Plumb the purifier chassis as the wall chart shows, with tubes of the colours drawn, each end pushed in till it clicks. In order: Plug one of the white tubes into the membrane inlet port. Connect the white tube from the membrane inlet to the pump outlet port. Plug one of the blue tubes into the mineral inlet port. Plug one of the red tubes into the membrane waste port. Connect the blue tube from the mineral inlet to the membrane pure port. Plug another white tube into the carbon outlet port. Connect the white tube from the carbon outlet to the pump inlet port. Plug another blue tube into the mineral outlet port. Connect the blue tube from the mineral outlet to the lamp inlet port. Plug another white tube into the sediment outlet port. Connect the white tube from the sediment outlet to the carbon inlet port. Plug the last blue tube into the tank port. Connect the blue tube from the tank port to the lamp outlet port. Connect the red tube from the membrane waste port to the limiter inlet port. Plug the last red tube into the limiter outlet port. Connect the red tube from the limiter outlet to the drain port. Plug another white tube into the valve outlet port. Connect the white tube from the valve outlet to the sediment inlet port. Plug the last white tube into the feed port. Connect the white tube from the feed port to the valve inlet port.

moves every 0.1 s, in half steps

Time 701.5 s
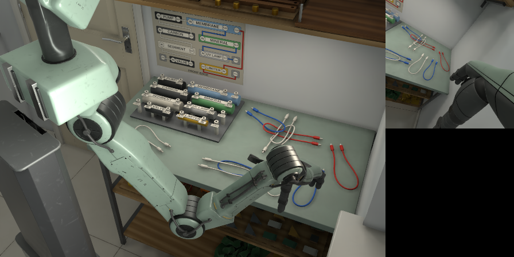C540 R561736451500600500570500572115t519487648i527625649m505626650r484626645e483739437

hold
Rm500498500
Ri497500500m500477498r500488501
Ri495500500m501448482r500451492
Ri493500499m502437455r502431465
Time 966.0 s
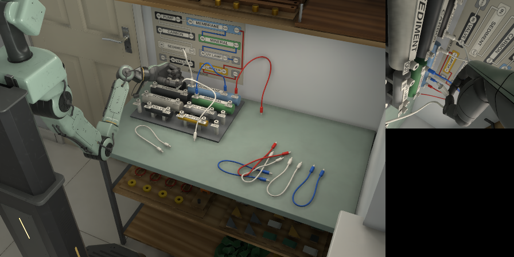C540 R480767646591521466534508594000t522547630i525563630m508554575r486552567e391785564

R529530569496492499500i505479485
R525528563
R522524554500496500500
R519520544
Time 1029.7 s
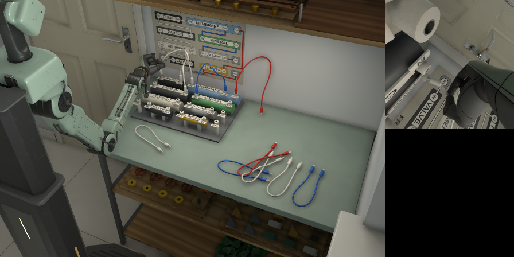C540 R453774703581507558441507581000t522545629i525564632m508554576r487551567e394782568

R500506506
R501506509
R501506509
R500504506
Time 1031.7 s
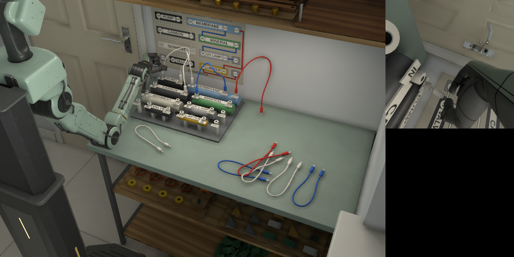C540 R453779704575536555440502580007t522537629i524574631m508552589r487548580e398778574

R501508498495500513500
R500504500497500508500t500502500
hold
hold
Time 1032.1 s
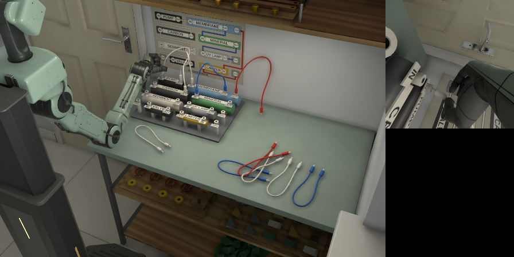C540 R453780704573541554440500580005t522539629i524574631m508552589r487548580e399778574

Rt501501500
R502500501
R508500503
R512500502
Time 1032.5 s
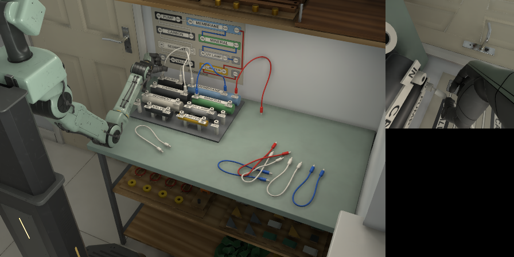C540 R454780704573541554440500580005t523539629i524574631m508552589r487548580e399777575

R514500503t500501499
R514500503
R509500503
R504498501t500499500
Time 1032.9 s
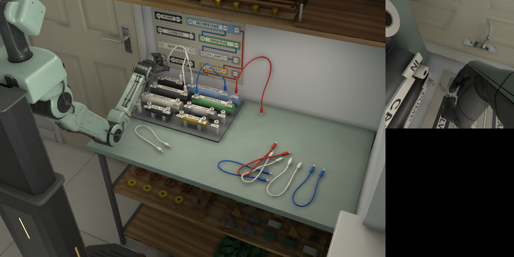C540 R456780705573541554440500580004t523540628i524574631m508552589r487548580e400777576

hold
hold
hold
hold
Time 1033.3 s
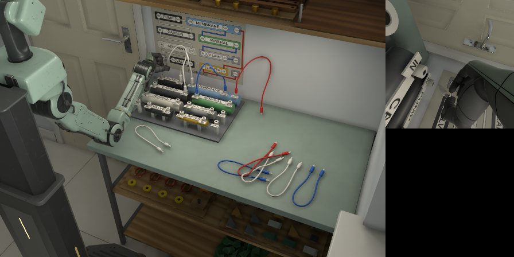C540 R456780705573541554440500580005t523539628i524574631m508552589r487548580e400776576

R500500500496508507500
R502500501493516514500
R503498503490520518500
R503500503488522521500
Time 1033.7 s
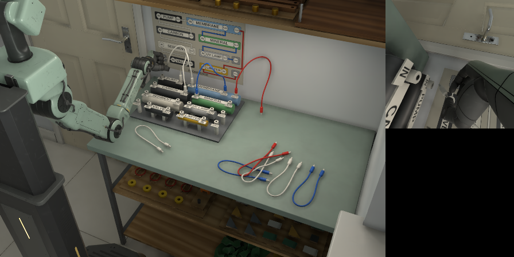C540 R457780705574552543450499587005t523539628i524574631m508552589r487548580e400774579

R502498505488524523500
R503500503488524523500
R502498501489522520500
R502498501490516516500
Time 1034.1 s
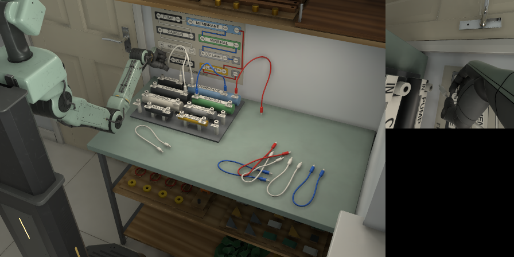C540 R457781705570566525466500594005t523539628i524574631m508552589r487548580e401768586

R500498500495508509500
hold
R500500500
hold
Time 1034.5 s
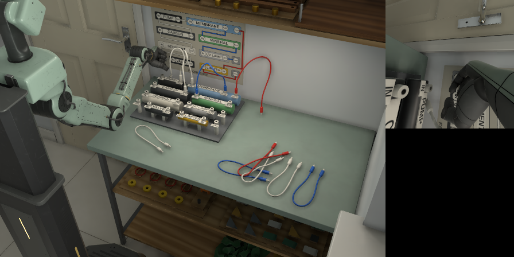C540 R457781705569568523468501595005t523539628i524574631m508552589r487548580e402767588

hold
hold
hold
hold
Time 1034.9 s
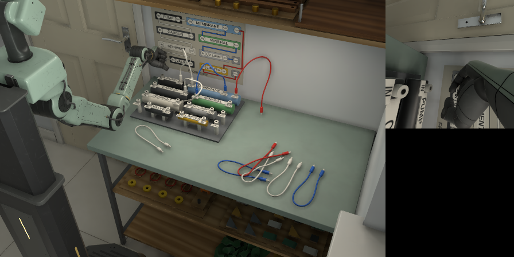C540 R458781705569568523468501595005t523539628i524574631m508552589r487548580e402767588

hold
hold
hold
hold
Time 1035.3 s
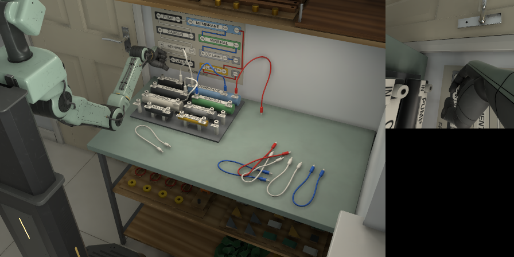C540 R458781705569568523468501595005t523539628i524574631m508552589r487548580e402767588

hold
hold
hold
hold
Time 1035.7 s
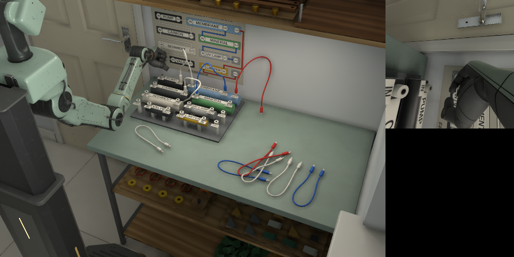C540 R458781705569568523468501595005t523539628i524574631m508552589r487548580e402767588

hold
hold
hold
hold
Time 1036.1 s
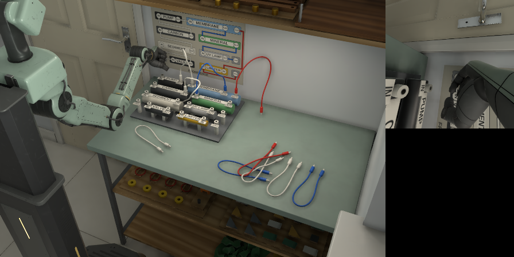C540 R458781705569568523468501595005t523539628i524574631m508552589r487548580e402767588

hold
R495490490t500498500i500501500
R493478478t499495500i499505500
R490470467t500493501i499507500
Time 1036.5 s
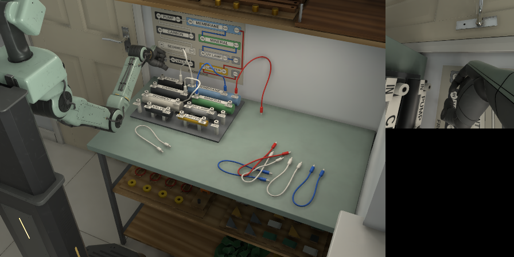C540 R456778701569568523468500595010t522536628i523577631m508552589r487548580e401768587

R490464456
R489460446500498500500t500497500
R490458435
R494458426498498499500
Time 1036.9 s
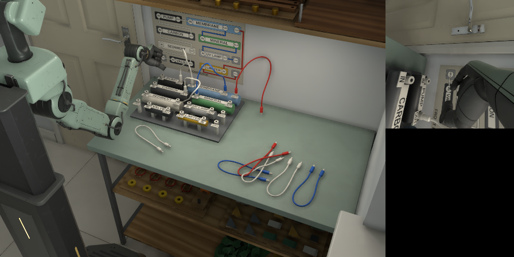C540 R454769689569568525466500594016t522532629i523581631m508552589r487548580e400773581

R496460418498496499500
R500464415
R501468416500498500500
R502472414500498500500
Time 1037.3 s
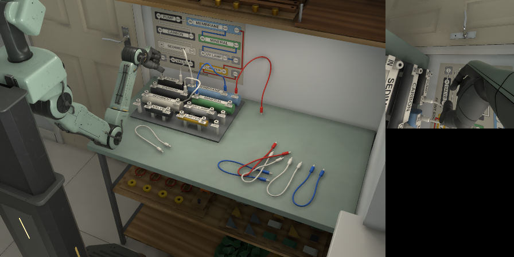C540 R453761670569567528463499593016t522532628i523581631m508552589r487548580e401778573

R502476414498498499500
R505478419
R506482426498500499500
R505488436
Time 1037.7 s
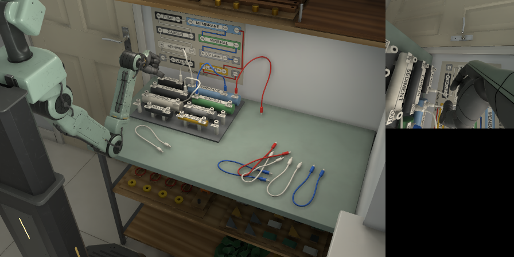C540 R454757653569567529462500592016t522532628i523581631m508552589r487548580e402782565

R504492446
R503496461
R503498473
R503498486
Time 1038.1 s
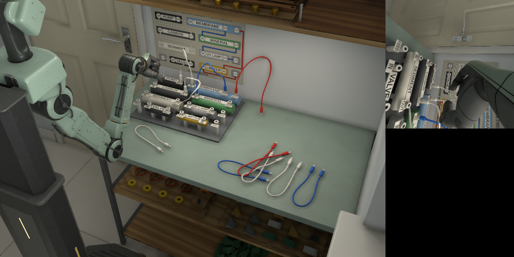C540 R455756645569567528462500593016t522532628i523581631m508552589r487548580e402784561

hold
R500500500
hold
R500500500
R504496501499504502500
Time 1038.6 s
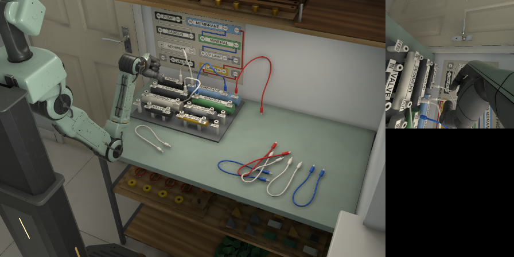C540 R455755645569567528463500593016t522532628i523581631m508552589r487548580e402784561

R508494503498510506500
R509494505496514507500
R513498506494520506500
R514500509493526508500
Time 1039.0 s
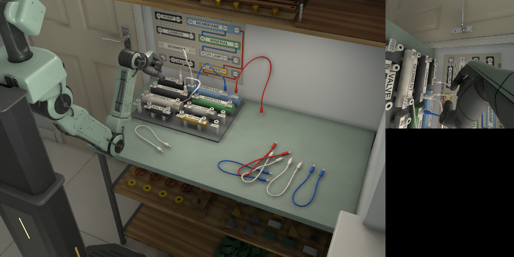C540 R457755646568571516475502597016t522532628i523581631m508552589r487548580e404781566

R517502512494530511500
R521504512493532508500
R523506512493532508500
R523506512494534506500
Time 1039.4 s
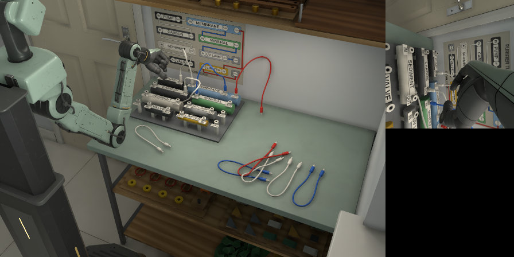C540 R462756648564577496499506600016t522532628i523581631m508552589r487548580e405776573

R523508514494534504500
R525510515496534501500
R526510515494534498500
R526510515494534498500
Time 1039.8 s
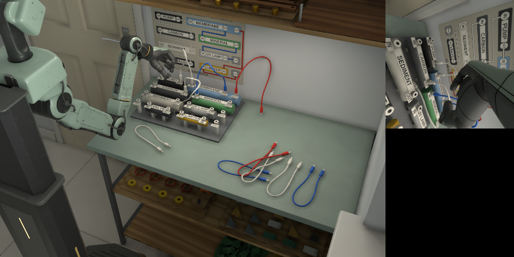C540 R467758650559577476525511596016t522532628i523581631m508552589r487548580e404772580

R526510515497534497500
R528510516498534493500
R529512514497534490500
R529512514498532487500
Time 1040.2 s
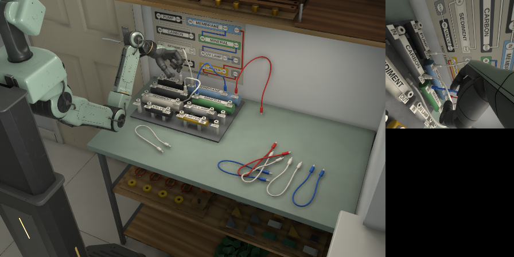C540 R474761652554573459551511586016t522532628i523581631m508552589r487548580e404767587

R528512516499530485500
R528512516499528485500
R527512514500526483500
R524512510501522485500
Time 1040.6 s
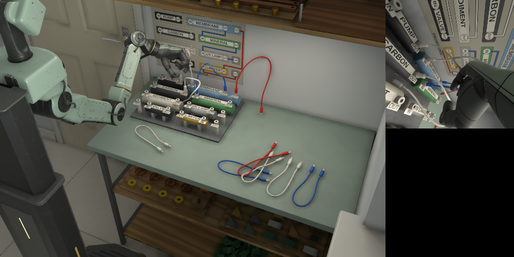C540 R479763655552567447569505572016t522532628i523581631m508552589r487548580e404763592

R519512506500516487500
R518512502501508490500
R517512500502504494500
hold
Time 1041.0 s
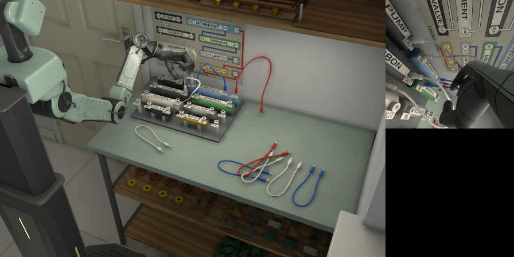C540 R483766655551565443574501567016t522532628i523581631m508552589r487548580e404761593

hold
R500500500
hold
R499500497t500501500i500498500
R487502489t500505500i501495500
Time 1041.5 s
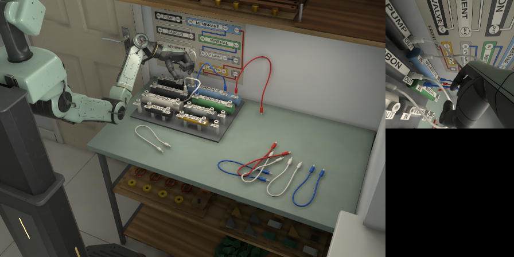C540 R483766654552565444574500568015t522532629i523580631m508552589r487548580e404762592

R474506476501498503500i501495500
R462512464503498503500i500496500
R450518453505500504500i500498500
R440526446508500503500t500501500
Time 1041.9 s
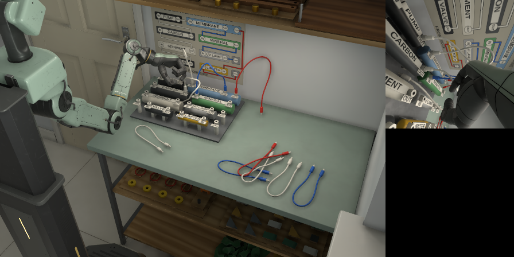C540 R473769646551568447573499569008t522537629i524575631m508552589r487548580e400769586

R434532439511500504500t501500499i501496498m500500499r500500499
R435540437517500506500t500499500i500499500m500501500r500501500
R445544443521500505500t500501500i500501500r500500501
R483542475528500505500t500501501m500500501r500500501
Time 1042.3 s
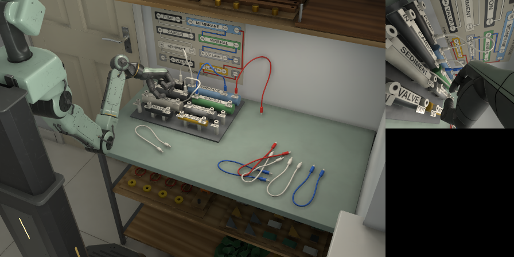C540 R461778635550577459572491569008t522537628i524575630m508553589r487548580e392782570

R525536515532500505500
R556526540530500504500
R566520548527500503500
R563514545521500501500
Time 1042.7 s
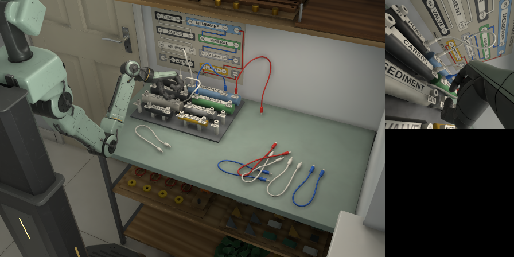C540 R472784644547585476572478566007t523538629i524575630m508552590r487548580e395783566

R552512535515500499500
R541512523
R529512514
R516508508
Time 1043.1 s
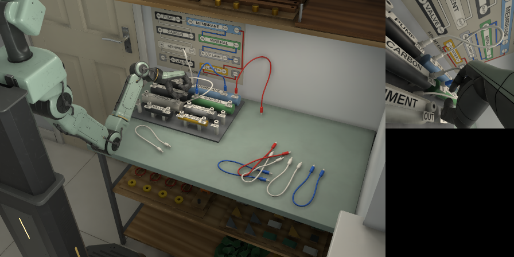C540 R480786649548586480572475565007t523538629i524575630m508552590r487548580e399781568

hold
hold
hold
R500500500
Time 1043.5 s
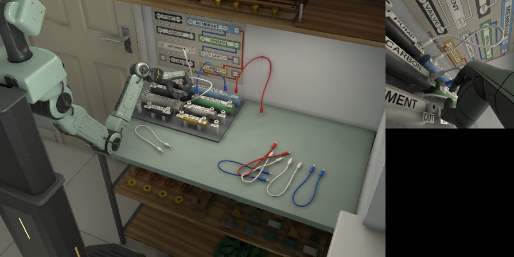C540 R480786649548586480572475565007t523538629i524575630m508552590r487548580e399781568

hold
Rt499499500i499501501
R497496497501498498500t500497500i499503501
R492492491502496494500i499503500
R491490489503492491500i499503500
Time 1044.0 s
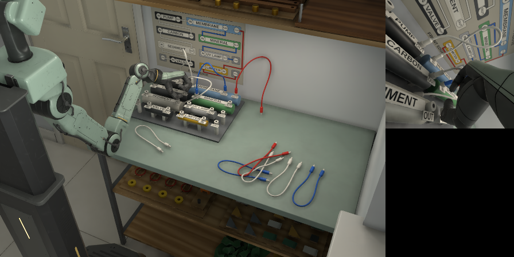C540 R480785648550585482570473566010t522535629i523578631m508552590r487548580e398782566

R492490487503490484500t500499500
R494492485505488480500
R494494485506484477500
R497494484507482475500i500499500
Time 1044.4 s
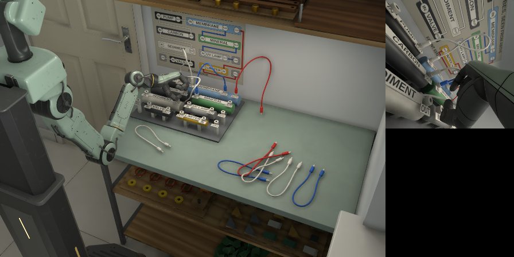C540 R479783645563577490559461571012t522535629i523579631m508552590r487548580e394787557

R498496482507482473500
R499498485507482473500
R498500487507482473500
R500500487506484477500
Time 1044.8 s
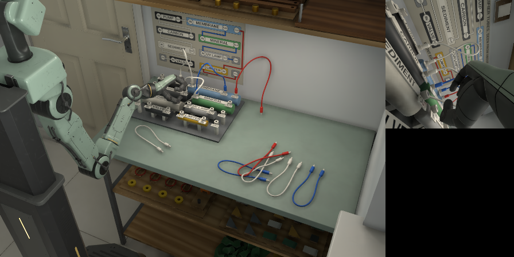C540 R479782643577563503539448575012t522534629i523578631m508552590r487548580e388792544

R501502490505486480500
R503504492503490486500
R503508492501494490500
R502506494502496494500
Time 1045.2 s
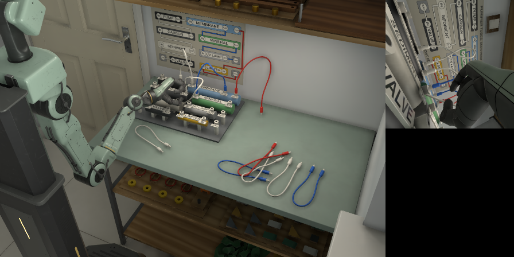C540 R480782641584554511527442577012t522534629i523578631m508552590r487548580e385793538

R501502498
hold
hold
R512504502i500499500
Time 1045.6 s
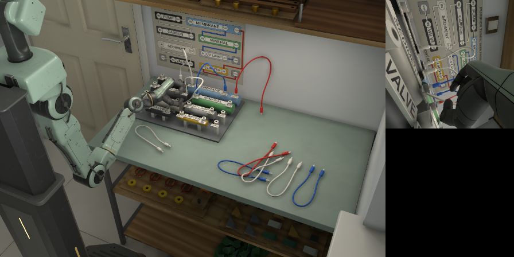C540 R480782641584553512526441577012t522534629i523578631m508552590r487548580e385794537

R524508504t500501499i500498499
R532510505t500504498i501495498m500500498r500500498
R532512505t500501500i500499500m499500500r500500499
R530512504t500503499i500497499m500500499r500500499
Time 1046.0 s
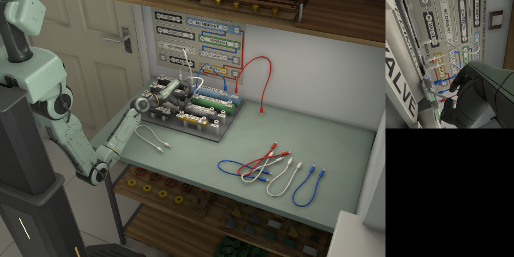C540 R487785642584553512526442577008t522537628i524575630m508552589r487548579e387793539

R528510503t500500501i500501501m500500501r500500501
R522506503
R516506503
R508504501
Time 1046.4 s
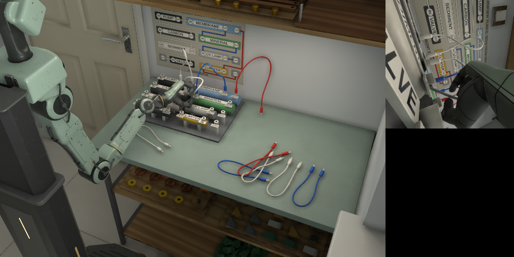C540 R491786643584553512526441577008t522537629i524576631m508552589r487548580e390792541

hold
hold
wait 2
R504500501t500503500i500496500
R506502502t500504500i501495500
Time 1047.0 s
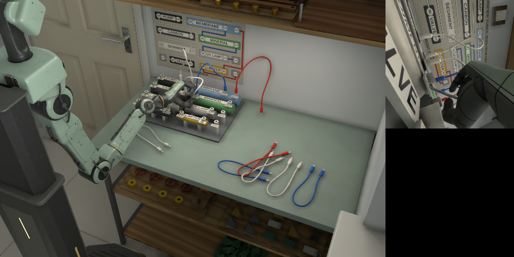C540 R492786643584553512526441577007t522538629i524575631m508552589r487548580e390792541

Ri501495500
Rt500503500i501495500
Ri500495500
Rt500503500i500495500
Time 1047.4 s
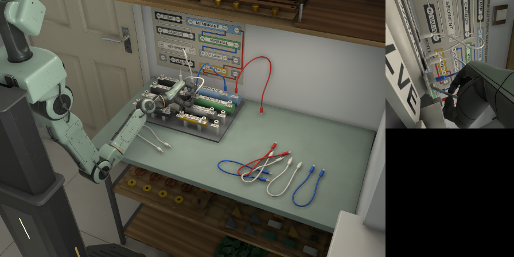C540 R492787643584553512526441577000t523542629i525568631m508552589r487548580e390792542

Rt499504500i500495500
R501498498t500504500i501495499
R503494497t500505500i501494499
R506486494t500501499i500498499
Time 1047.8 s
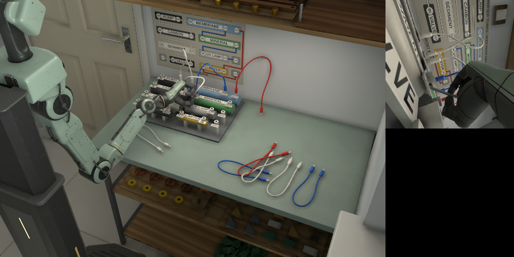C540 R492786642584553512526441577000t522544630i525565632m508552589r487548580e390792542

R510474491t501510495i502490494m500500498r500500498
R510462489t502520488i504481487m500500496r500500496
R507452486t503526484i505476482
R504444482m500500496r500500496
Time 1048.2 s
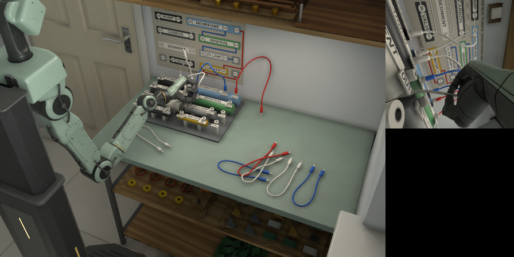C540 R494778640584553512526441577000t523545629i525564631m508552586r487549576e392792542

R497442484m500500496r500500497
R490442486t503524485i505477484m500500496r500500497
R484450490m500500496r500501497
R483462494m500500496r500501497
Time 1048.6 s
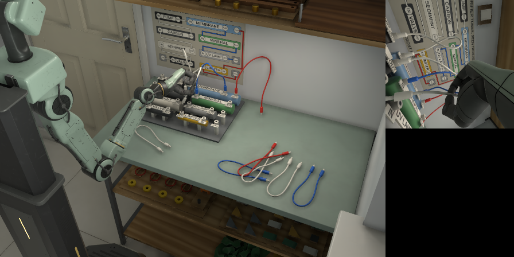C540 R492766637584553512526441577000t523545628i525564630m508552581r487549572e393791543

R491478497m500500496r500501497
Rm500501497r500501497
R500500500m500501498
Rm500501499r500501498
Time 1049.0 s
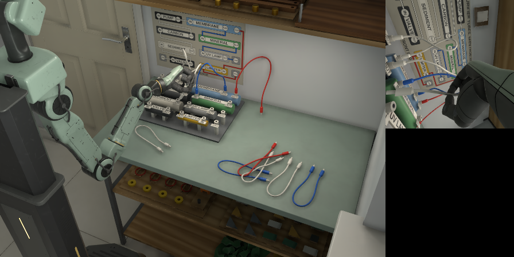C540 R491763636584553512526441577000t523545628i525564630m508553577r487550569e393791544

R498500499m500501499r500501499
R490494503
R479490506
R471486509
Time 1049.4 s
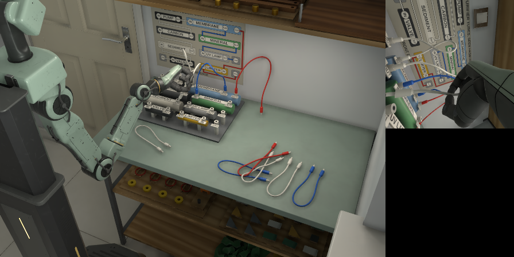C540 R489762637584553512526441577000t523545628i525564630m508554576r487551568e392791544

R464484513
R456480517499498497500
R450478523495496496500
R440476532492492493500
